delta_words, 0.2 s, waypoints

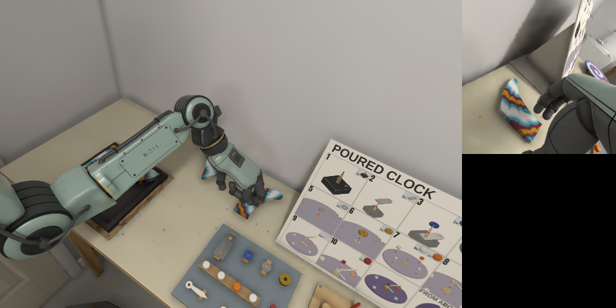R 87 599 429, 1 100 -2, 92 -1 -39, 65, tips 20 14 149, 31 98 150, 8 98 150, -13 49 80. Base. Camera 666, 8 73 68, 99 -12 0

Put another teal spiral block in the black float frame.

R right 18 down 1 near 5 cw 8 tipright 1 open 1t500500500i500500500m500500500r500500500
